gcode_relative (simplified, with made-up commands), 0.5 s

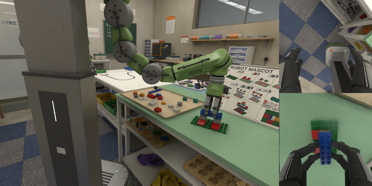R 101 -664 69, -1 0 -100, 93 -36 0, 25, tips 18 -21 146, 18 20 146, -18 20 146, -18 -21 145. L 396 229 157, 0 0 -100, 0 -100 0, 126, tips 18 74 147, 18 -74 147, -18 -74 147, -18 74 147. Base. Camera -630 -495 369, 92 25 -30, 27 -96 1

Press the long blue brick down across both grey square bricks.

T1 G91 G1 X-1.3 Y2.8 Z-1.7 A0.0 B0.0 C0.0 S10.5
